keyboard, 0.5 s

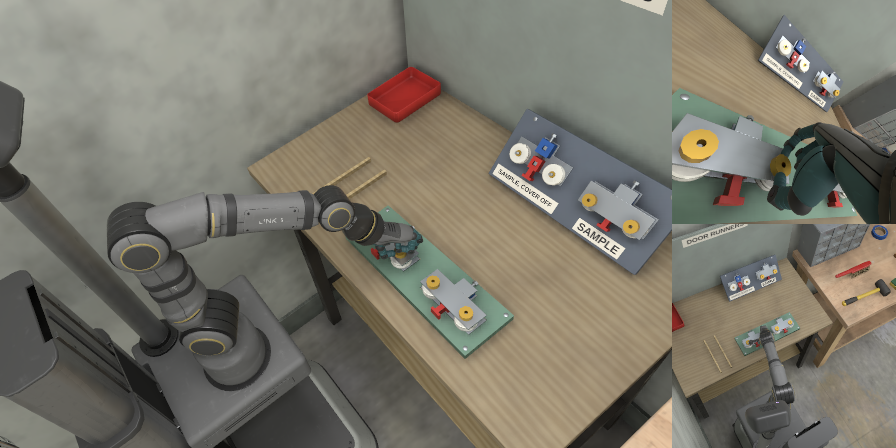R -18 851 594, -1 100 0, 100 1 9, 9, tips 12 25 90, 18 55 91, 6 37 54. Base. Camera 891, -13 77 62, 99 17 0

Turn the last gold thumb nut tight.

> r1 w1 e57 x9 thumb 0 -1 1 index 0 2 2
